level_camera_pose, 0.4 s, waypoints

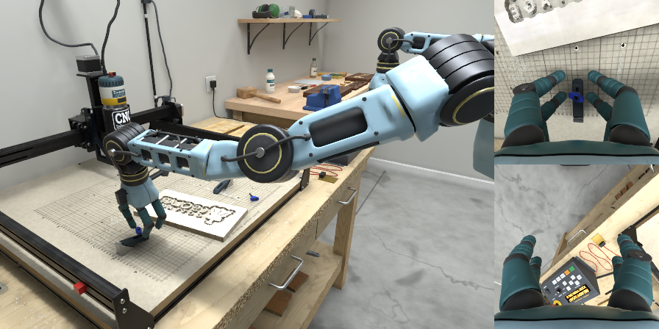R 403 272 976, 0 100 0, -98 0 -20, 112, tips 19 -66 131, 19 66 131, -19 66 131, -19 -66 131. L -243 441 656, -1 98 18, 79 12 -60, 31, tips 19 23 131, 19 -24 131, -19 -24 131, -19 23 131. Camera 481, 0 40 92, 100 0 0
R601568494500600500402500480112t500500500i500500500m500500500r500500500 L439610414499598518579512440031t500500500i500500500m500500500r500500500

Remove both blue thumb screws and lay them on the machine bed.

L436608415492598521599506513031m500499500
